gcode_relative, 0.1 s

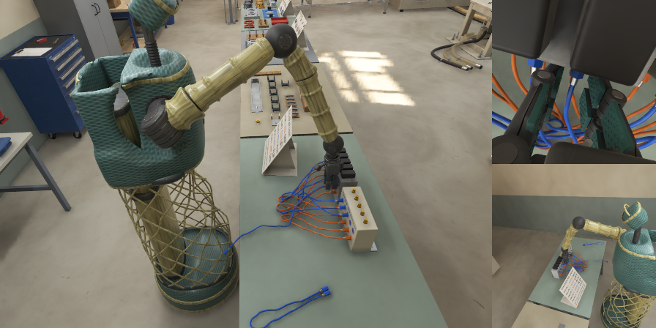R 759 -185 111, 7 -1 -100, -9 -100 1, 28. Base. Camera 307 -1196 1141, 4 76 -65, 99 -10 -5

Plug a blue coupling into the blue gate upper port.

G91 G1 X-0.4 Y0.4 Z1.3
